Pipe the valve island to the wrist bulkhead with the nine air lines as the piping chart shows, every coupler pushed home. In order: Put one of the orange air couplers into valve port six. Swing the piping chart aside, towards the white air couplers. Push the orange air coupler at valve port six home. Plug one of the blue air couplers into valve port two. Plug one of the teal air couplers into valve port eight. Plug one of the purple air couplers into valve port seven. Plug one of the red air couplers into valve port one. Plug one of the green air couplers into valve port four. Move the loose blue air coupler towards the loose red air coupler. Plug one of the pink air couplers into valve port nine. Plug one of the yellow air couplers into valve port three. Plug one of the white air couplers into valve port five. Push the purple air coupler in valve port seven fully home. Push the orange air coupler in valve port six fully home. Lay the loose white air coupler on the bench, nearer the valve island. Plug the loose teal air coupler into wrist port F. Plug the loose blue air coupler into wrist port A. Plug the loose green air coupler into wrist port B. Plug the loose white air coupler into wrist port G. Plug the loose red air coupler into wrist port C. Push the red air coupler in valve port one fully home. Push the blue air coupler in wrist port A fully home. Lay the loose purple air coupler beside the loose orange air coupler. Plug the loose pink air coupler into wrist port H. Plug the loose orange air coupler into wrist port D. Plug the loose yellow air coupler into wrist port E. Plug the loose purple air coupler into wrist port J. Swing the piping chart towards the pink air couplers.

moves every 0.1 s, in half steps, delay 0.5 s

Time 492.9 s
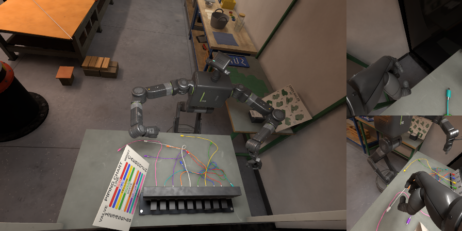C554 R500750387488594533596503527014t517527607i517568608m506543574r490540566l479538559e474713436 L688774341482593468403488520014t517473606i517432608m506456574r490459566l479461560e724713419

R502556506500458500500
R501556504500458500500
R502554503500458500500
R502552503500458500500
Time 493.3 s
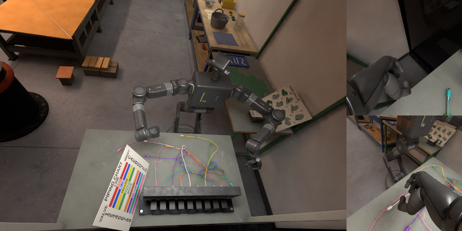C554 R500757390479594529585502553014t517527607i517568608m506543574r490540566l479538559e475711433 L688775341482593469403488520014t517473606i517432608m506456574r490459566l479461560e724713419

R502550503500460500500
R502532503500474500500
R502512503500488500500
hold
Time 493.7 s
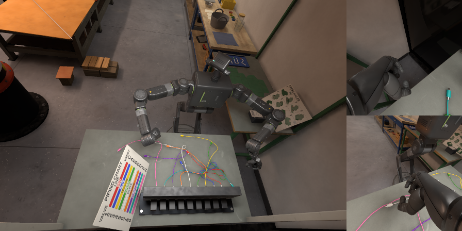C554 R499768390472593523566501575014t517527607i517568608m506543574r490540566l479538559e477713429 L688775341482593469403488520014t517473606i517432608m506456574r490459566l479461560e724713419

R500498503
hold
R501510502500492500500
R502530503500476500500
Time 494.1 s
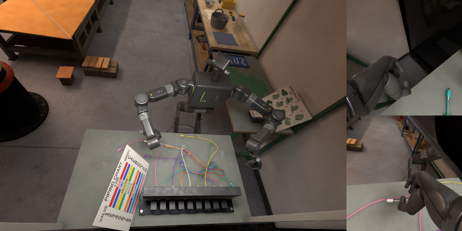C554 R500778390468593515545501589014t517527607i517568608m506543574r490540566l479538559e479716426 L688775341482593469403488520014t517473606i517432608m506456574r490459566l479461560e724713419

R502548503500464500500
R501554504500458500500
R501548504500462500500e510508484
R501538504500468500500
